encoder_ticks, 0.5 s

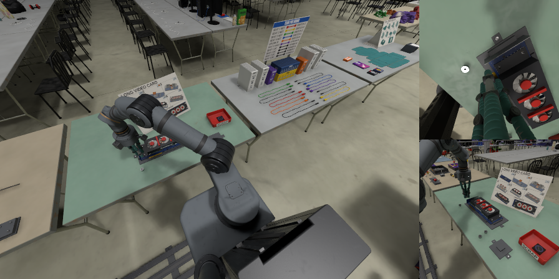R joints 4 -45 56 67 -18 68 -78, 568 301 93, -1 0 -100, 98 18 -1, 19. Torso joints 777. Base. Camera 5 134 802, 53 -27 -81, -46 -89 0
2094,1533,2688,2807,1846,2817,1161,19,777,0,0,2048

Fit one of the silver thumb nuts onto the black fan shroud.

2069,1596,2736,2743,1834,2830,902,9,777,0,0,2048
